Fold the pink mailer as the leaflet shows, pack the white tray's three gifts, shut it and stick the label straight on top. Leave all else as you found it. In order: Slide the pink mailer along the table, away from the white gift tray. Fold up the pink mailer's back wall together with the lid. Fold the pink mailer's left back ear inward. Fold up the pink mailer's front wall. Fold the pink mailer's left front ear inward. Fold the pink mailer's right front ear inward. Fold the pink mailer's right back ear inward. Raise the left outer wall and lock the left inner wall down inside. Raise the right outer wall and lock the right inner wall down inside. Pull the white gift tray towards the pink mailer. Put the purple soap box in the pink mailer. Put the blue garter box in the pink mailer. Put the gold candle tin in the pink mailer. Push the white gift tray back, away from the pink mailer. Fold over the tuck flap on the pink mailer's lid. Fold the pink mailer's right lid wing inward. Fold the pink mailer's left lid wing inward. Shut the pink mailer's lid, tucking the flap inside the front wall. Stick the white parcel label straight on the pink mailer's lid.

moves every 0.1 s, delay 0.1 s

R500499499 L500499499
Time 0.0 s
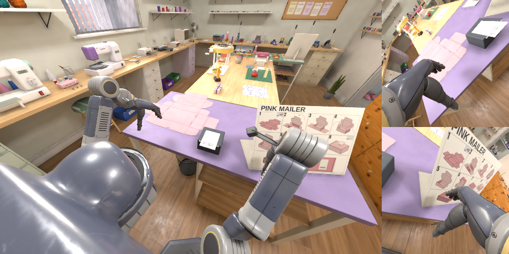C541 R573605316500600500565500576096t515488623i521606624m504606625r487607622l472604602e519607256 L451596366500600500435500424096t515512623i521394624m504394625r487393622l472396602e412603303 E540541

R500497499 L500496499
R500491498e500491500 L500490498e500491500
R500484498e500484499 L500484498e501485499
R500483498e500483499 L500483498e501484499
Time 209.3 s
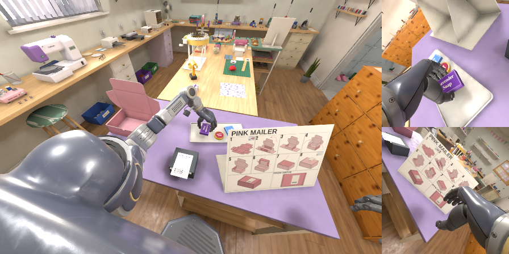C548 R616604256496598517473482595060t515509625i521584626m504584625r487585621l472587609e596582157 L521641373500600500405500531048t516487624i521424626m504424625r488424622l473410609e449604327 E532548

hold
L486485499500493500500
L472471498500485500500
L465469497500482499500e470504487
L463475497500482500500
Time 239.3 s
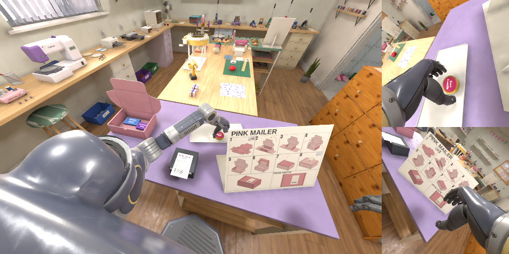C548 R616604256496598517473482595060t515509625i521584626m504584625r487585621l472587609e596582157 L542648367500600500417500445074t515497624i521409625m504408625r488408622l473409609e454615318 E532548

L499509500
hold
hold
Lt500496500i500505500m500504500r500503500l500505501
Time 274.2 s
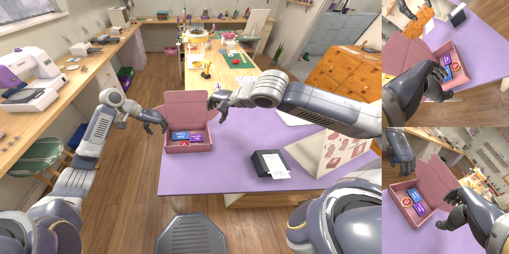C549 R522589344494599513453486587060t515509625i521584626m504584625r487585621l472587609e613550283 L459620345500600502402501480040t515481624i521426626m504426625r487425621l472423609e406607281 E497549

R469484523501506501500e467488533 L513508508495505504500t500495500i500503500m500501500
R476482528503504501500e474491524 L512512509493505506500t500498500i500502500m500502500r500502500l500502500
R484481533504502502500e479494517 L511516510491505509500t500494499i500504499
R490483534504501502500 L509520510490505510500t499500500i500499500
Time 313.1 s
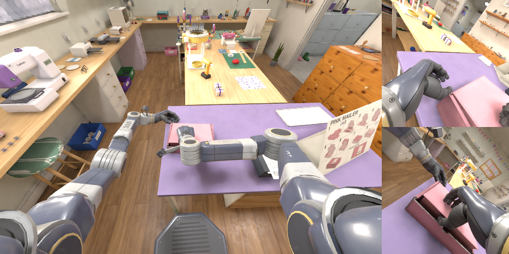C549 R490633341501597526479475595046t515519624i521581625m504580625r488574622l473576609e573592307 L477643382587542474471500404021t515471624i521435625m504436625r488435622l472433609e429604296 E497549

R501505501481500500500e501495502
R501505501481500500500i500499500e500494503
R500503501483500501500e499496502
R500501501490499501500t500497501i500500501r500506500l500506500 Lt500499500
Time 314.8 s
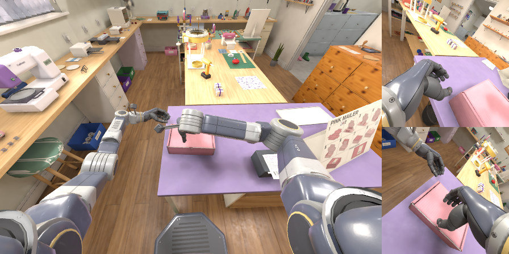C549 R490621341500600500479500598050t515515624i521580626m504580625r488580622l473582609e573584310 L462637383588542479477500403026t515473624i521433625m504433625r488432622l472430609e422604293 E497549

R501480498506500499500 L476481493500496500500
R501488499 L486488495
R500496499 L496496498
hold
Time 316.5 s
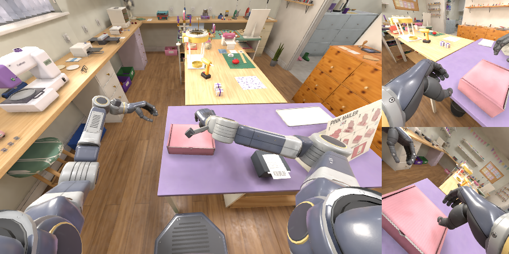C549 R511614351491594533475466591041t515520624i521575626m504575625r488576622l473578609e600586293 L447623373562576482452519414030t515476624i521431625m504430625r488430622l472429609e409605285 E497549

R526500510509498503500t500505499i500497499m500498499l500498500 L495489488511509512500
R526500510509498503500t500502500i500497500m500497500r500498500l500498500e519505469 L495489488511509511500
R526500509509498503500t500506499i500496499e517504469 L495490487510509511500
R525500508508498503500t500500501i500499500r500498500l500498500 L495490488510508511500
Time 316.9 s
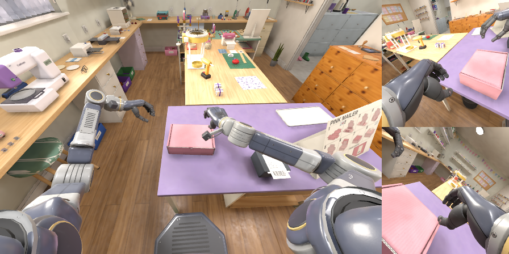C549 R522614356485588545473453584035t515522624i521572625m504573625r488574622l473575609e609589279 L444618368545588489437522425030t515476624i521431625m504430625r488430622l472429609e405604283 E497549

R525500507508498503500t500505500i500497500m500499500 L495490488509507511500
R524500505509499503500t500499501i500500501m500499500r500498500 L496491488508506510500
R523500502509499503500t500499500m500499500r500499500 L496492488507505509500
R524500500508498503500t500499500i501500500r500499500l500499500 L496493487506504508500
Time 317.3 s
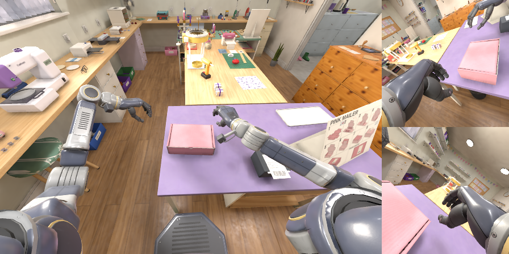C549 R533614360480581555473441576030t515525624i521570625m504571625r488572622l473573609e614593264 L441615363529596498426521436030t515476624i521431625m504430625r488430622l472429609e402604281 E497549

R531500495510498504500i500499500m500499500r500499500 L496493485506502509500
R539501489514498505500m500499500 L496493481506500510500
R542501479515498506500 L496494478503495509500
R539501472514498506500 L497496479500491506500
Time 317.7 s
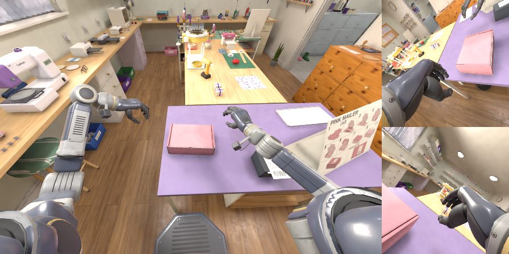C549 R547614358474569567475428565031t515524624i521569626m504570625r488570622l473573609e613601244 L439612357515599506421516440030t515476624i521431625m504430625r488430622l472429609e400606276 E497549

R525501477510498505500e487506460 L498499485499493503500
R513501487506499503500e504490485 L499500492499496501500
R510500493504500501500e513482496 L499500496499497500500
R509500494503500501500e514480498 L500500497500497501500
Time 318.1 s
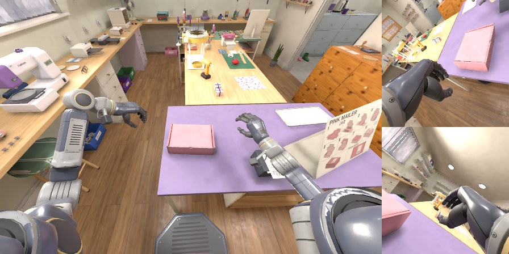C549 R558614350468556577479417552031t515524624i521569626m504570625r488570622l473573609e607604226 L438611352508599508427511432030t515476624i521431625m504430625r488430622l472429609e399609272 E497549

R510500492503500501500e512481499 L500499495500497501500
R509500491503500501500e510483499 L499499494500497500500
R509500492503500501500e509485499 L499499494499497500500
R508500492503500501500e507486499 L499500495499498501500
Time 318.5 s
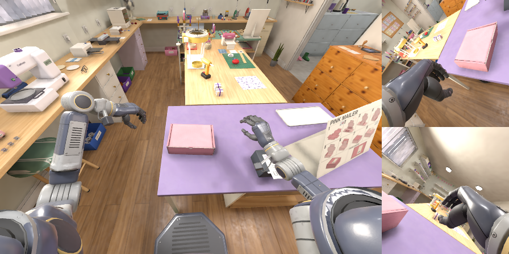C549 R562614347468551579481414548031t515524624i521569626m504570625r488570622l473573609e613596224 L437611350507599508430511429030t515476624i521431625m504430625r488430622l472429609e399610270 E497549

R508500492503500501500e506487499 L500500495499498501500
R507500493502500501500e506488500 L500499495500497501500
R504499495
R501499498
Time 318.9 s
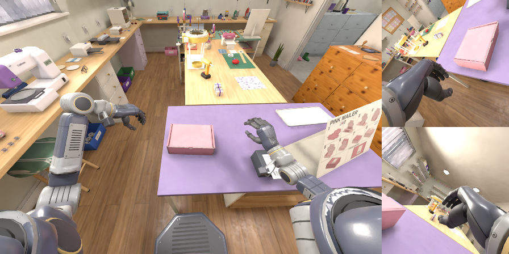C549 R566614344467547582482412544031t515524624i521569626m504570625r488570622l473573609e616589223 L437611348505600507433509426030t515476624i521431625m504430625r488430622l472429609e399610269 E497549

hold
R499500500501500500500
R499499499
hold
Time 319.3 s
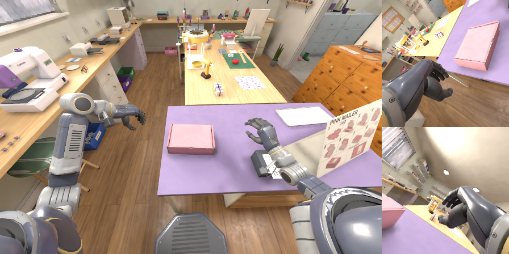C549 R566614344467547582482412543031t515524624i521569626m504570625r488570622l473573609e616590223 L437611348505600507433509426030t515476624i521431625m504430625r488430622l472429609e399610269 E497549

hold
hold
L499501499
L499501500
hold
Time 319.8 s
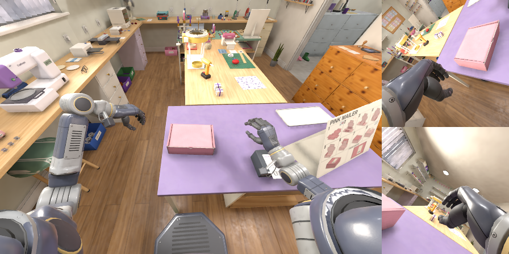C549 R566614344467547582482412543031t515524624i521569626m504570625r488570622l473573609e616590223 L437611348505600507433509426030t515476624i521431625m504430625r488430622l472429609e399610269 E497549

hold
hold
E494500
E482499
E473499
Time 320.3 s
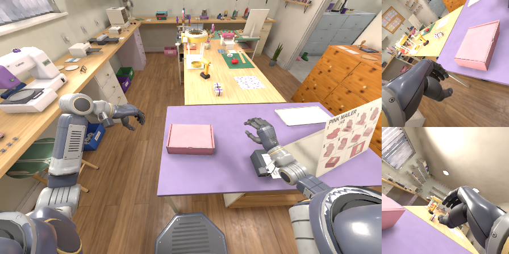C549 R565614345466547582482412543031t515524624i521569626m504570625r488570622l473573609e616590225 L435611347505600507434509425030t515476624i521431625m504430625r488430622l472429609e399610268 E496549

E477499
hold
hold
hold
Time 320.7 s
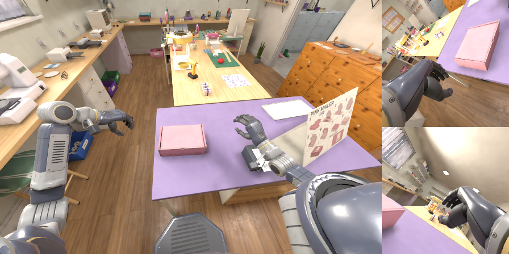C549 R554614350459547578478412541031t515524624i521569626m504570625r488570622l473573609e616590235 L425611341505600507441509420030t515476624i521431625m504430625r488430622l472429609e396610259 E491549

hold
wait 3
B494501492
B484502477
B472504460
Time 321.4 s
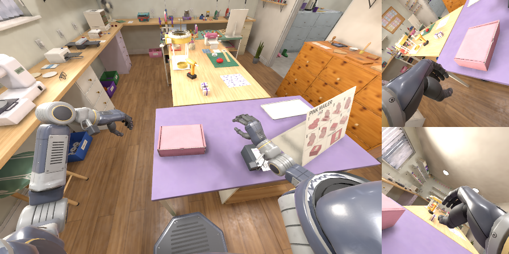C549 R554614350459547578478412542031t515524624i521569626m504570625r488570622l473573609e616590231 L425612340505600507442509419030t515476624i521431625m504430625r488430622l472429609e396610257 E490549

L501497494500500500500 B462505447
B456506439
B455507436
B457507438
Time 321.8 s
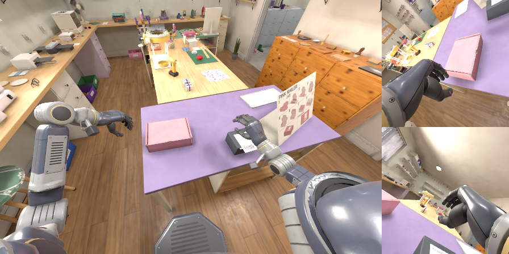C549 R554614350458547578478412541031t515524624i521569626m504570625r488570622l473573609e615589235 L425611340505600507442508419030t515476624i521431625m504430625r488430622l472429609e395610258 E490549

B462506445
B471504457
B482503473
hold
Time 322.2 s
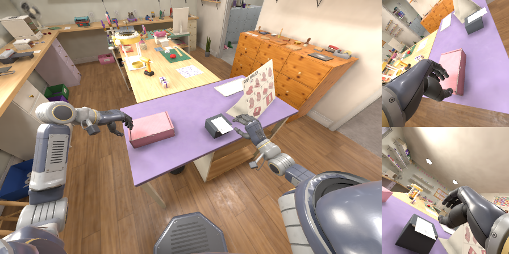C549 R554614351458547578478411541031t515524624i521569626m504570625r488570622l473573609e615590237 L425611341505600507442508419030t515476624i521431625m504430625r488430622l472429609e395610260 E490549

hold
hold
hold
hold
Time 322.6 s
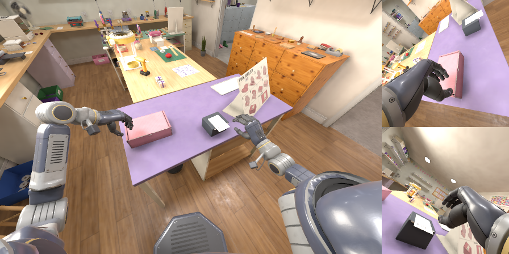C549 R554614350459547578478412541031t515524624i521569626m504570625r488570622l473573609e616590235 L425612341505600507442508419030t515476624i521431625m504430625r488430622l472429609e396610258 E490549

R501498496
hold
hold
hold
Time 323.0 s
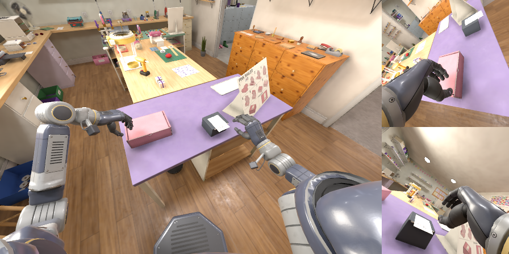C549 R554614350459547578478412541031t515524624i521569626m504570625r488570622l473573609e615590236 L425611341505600507442508419030t515476624i521431625m504430625r488430622l472429609e396610259 E490549

hold
R501511498
R502523498
R502528499
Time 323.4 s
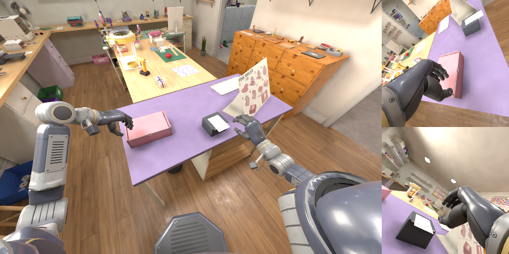C549 R554616350459547578478412541031t515524624i521569626m504570625r488570622l473573609e615590236 L425612341505600507442508419030t515476624i521431625m504430625r488430622l472429609e396610259 E490549

R502528500
R503528499500499500500
R503525499
R501515499
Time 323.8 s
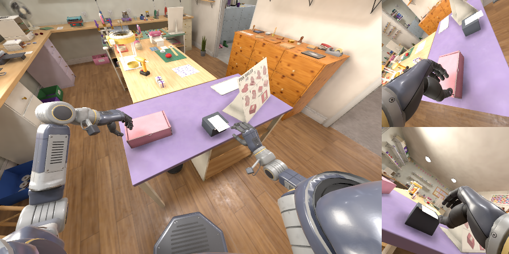C549 R555629350458547578478412541031t515524624i521569626m504570625r488570622l473573609e614595239 L425612341505600507442508419030t515476624i521431625m504430625r488430622l472429609e396610259 E490549

R500505499
hold
hold
R494504508
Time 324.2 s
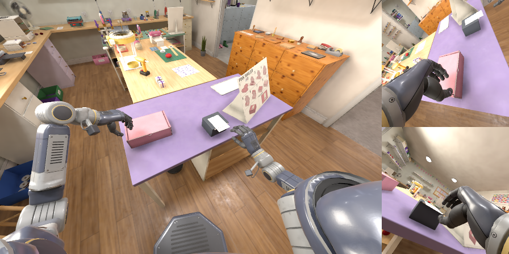C549 R556633350458547578478412541031t515524624i521569626m504570625r488570622l473573609e613597240 L425611341505600507442508419030t515476624i521431625m504430625r488430622l472429609e396610259 E490549

R489510517
R487510519
R488507517
R490503515
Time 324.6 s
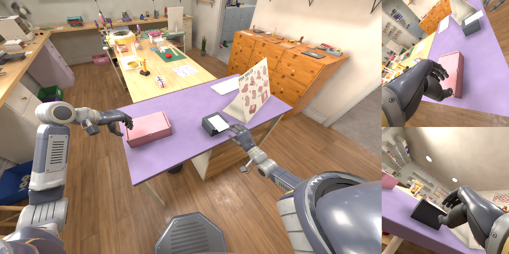C549 R552636356458547578478412541031t515524624i521569626m504570625r488570622l473573609e610601246 L425612341505600507442508419030t515476624i521431625m504430625r488430622l472429609e396610259 E490549

R492501514
R491501514
R492500513e496504515
R495500508
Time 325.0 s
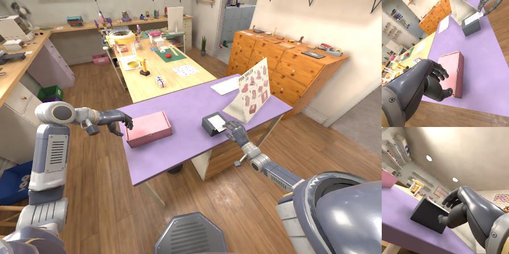C549 R548638363458547578478412541031t515524624i521569626m504570625r488570622l473573609e608605252 L425611341505600507442508419030t515476624i521431625m504430625r488430622l472429609e396610259 E490549

hold
hold
Rt500504500i500495500m500496500r500496500l500496500
Ri500494500m500495500r500495500l500495500
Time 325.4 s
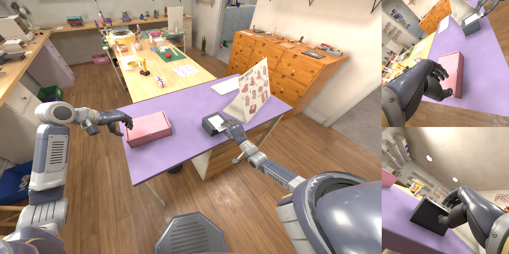C549 R546638366458547578478412541031t515524624i521569626m504570625r488570622l473573609e607605254 L425612341505600507442508419030t515476624i521431625m504430625r488430622l472429609e396610258 E490549

Rt500504500i500494500m500495500r500495500l500495500
Rt500504500i500493500m500495500r500495500l500495500
Rt500504500i500494500m500495500r500495500l499495500
Rt500504500i500493500m500495500r500495500l500495500
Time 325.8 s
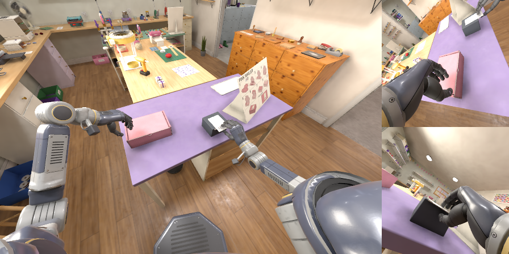C549 R546638366458547578478412541019t515529624i521562626m504564625r488564622l473567609e607605254 L425612341505600507442508419030t515476624i521431625m504430625r488430622l472429609e396610258 E490549

Rt500504500i500493500m500495500r500495500l500495500
Rt500504500i500498499m500495500r500495500l500495500
Rt500504500m500495500r500495500l500495500
Rt500504500m500494500r500495500l500495500
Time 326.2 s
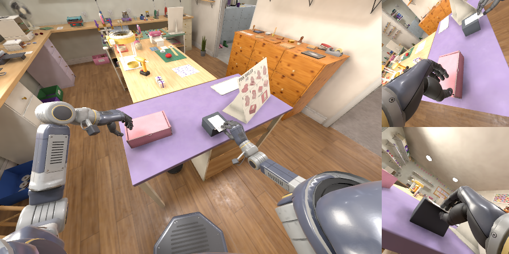C549 R546638366458547578478411541008t515534624i521557627m504558626r488558622l473560609e607605254 L425611341505600507442508419030t515476624i521431625m504430625r488430622l472429609e396610259 E490549

Rt500505500m500499499r500495500l500495500
Rt499505500m500500499l500496500
Rt499505500r500500499
Rt500506498i500497499m500496499r500497499
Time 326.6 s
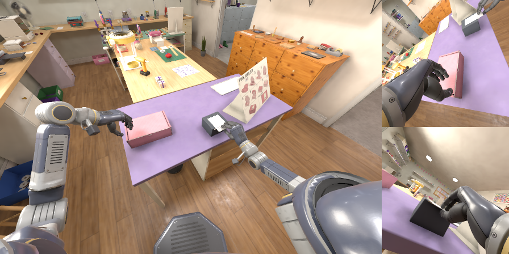C549 R546638366458546578478411541003t515539625i521557625m504557626r487554623l473554609e607605254 L425612341505600507442508419030t515476624i521431625m504430625r488430622l472429609e396610259 E490549

Rt503522490i499488495m501491496r501495498l500499500
Rt505535480i499480491m501487494r501493497
Rt506536477i499478489m501485492r501492496
hold
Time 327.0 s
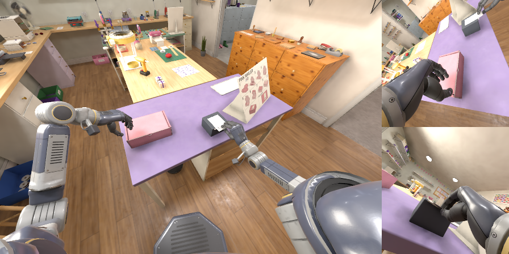C549 R546637366458546578478411540000t515544623i519555624m504556626r487554622l473553609e607605255 L425612341505600507442508419030t515476624i521431625m504430625r488430622l472429609e396610259 E490549

Rt506534478
R501502499t506534479
hold
hold
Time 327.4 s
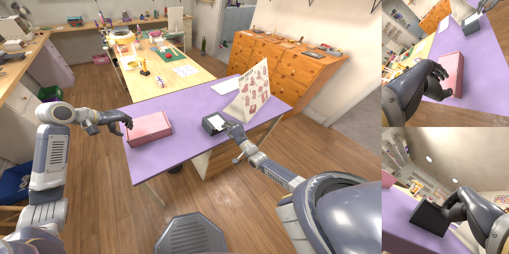C549 R546637366458546578477411540000t515545623i520555624m503556625r487554622l473552609e607605255 L425612341505600507442508419030t515476624i521431625m504430625r488430622l472429609e396610259 E490549

hold
hold
R504495494
R506488489
R507482487
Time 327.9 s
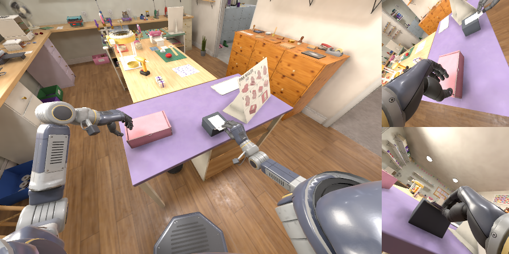C549 R548635364458546578477411541000t516545622i520555624m503554625r487551621l473552609e609604252 L425612340505600507442508419030t515476624i521431625m504430625r488430622l472429609e396610258 E490549

R505479490
R502477496t503531481i500477488r500499500
R500476500
R498474501
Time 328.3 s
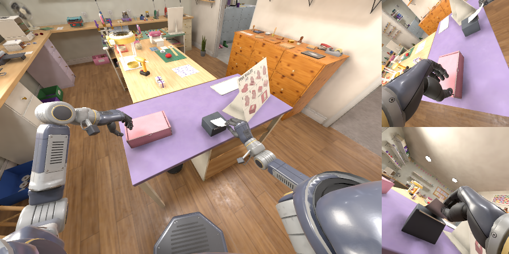C549 R549627362458547578478412541000t516547622i520556625m503554625r488547619l473552609e611601249 L425611341505600507442508419030t515476624i521431625m504430625r488430622l472429609e395610259 E490549

R498471502
R498469502
R499469502
R499480501t502530482i500476488r500499500
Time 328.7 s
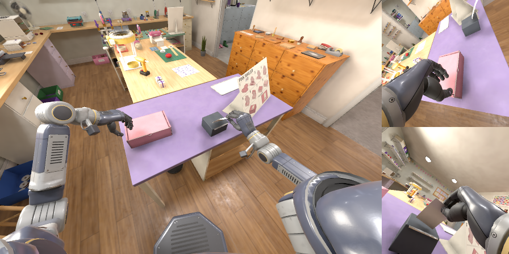C549 R548614363458547578477412541000t516547622i520556625m503554625r488547619l473552609e613598248 L425611341505600507442508419030t515476624i521431625m504430625r488430622l472429609e396610259 E490549

R499493500
hold
hold
R491489500500501500500 L499499501m500501500
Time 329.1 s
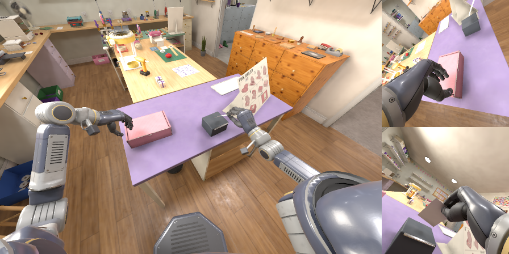C549 R548611363458547578478412541000t516547622i520556625m503554625r488546619l473552609e613597248 L425611341505600507442508419030t515476624i521431625m504430625r488430622l472429609e396610258 E490549

R479479501499501501500 L499499504499499501500t500499500i500499500m499500500r500502500l500501500
R464484501498502501500 L498499508497498502500t500494499i500501500m500501500
R454494502498502501500 L497500511496498502500t500497500i500502500m500502500r500502500l500502500
R449497503498502501500 L496500513496498502500t501493499i500503500
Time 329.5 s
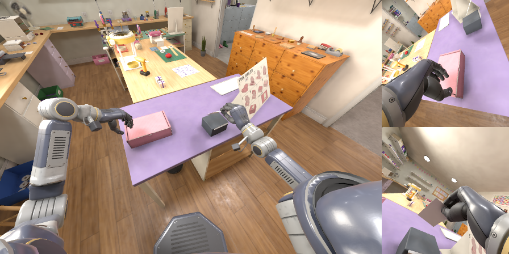C549 R536605365459548578480412544000t516547622i520556625m503554625r488546619l473552609e606607248 L424611344503600504443505418027t515473624i521431625m504431625r488432622l472429609e395608261 E490549

R449498503498503500500t501529482i500475487 L496499513497498502500t500500501m500503500r500502500l500502500
R454498502498503500500 L497499511497498502500t500496500i500502500m500501500
R460498501498502501500 L498499509498498502500t501490497i500505499m500504499
R465499501498501501500 L499499508498498501500t500500499i500499500m500501500r500501500l500502500
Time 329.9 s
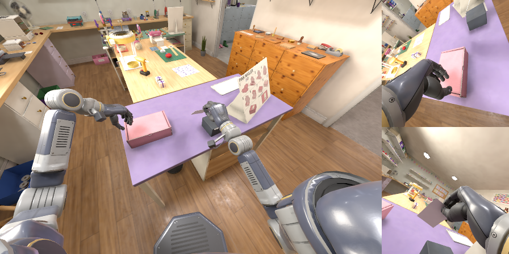C549 R514604367462551577482414547000t516547622i520556625m503554625r488546619l473552609e569632250 L423611349500600498446498416017t515467624i521435625m504434625r488434622l472431609e395603268 E490549

R470501500498501501500 L499498507498499501500t500504501i500500501
R473501500498502501500e479503507 L499499506498499501500i500499501m500500501
R473500501t500528483m502487493e490501512 L499499506498499502500
R471498501499501501500e493500516 L499499507498499502500t500499500i500502500m500501500r500502500l500501500
